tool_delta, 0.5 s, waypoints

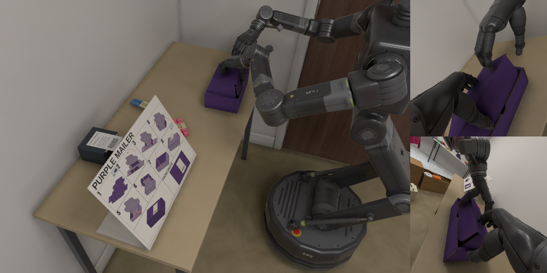R 192 851 1345, -21 94 -27, -58 -34 -74, 76, tips 15 1 125, 21 93 125, 5 92 125, -13 93 121, -27 94 108. L 136 873 1237, -9 99 11, 65 14 -74, 96, tips 16 9 124, 20 -103 125, 4 -100 125, -12 -96 122, -27 -96 107. Base. Camera 1769, 1 71 70, 100 -1 0

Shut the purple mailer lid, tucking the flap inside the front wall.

R515482529510498506499t500500500i501498501m500500500r500500500l500500500 L486544464500501509499t498499500i501501501m500498500r500493500l499494497 B500500500
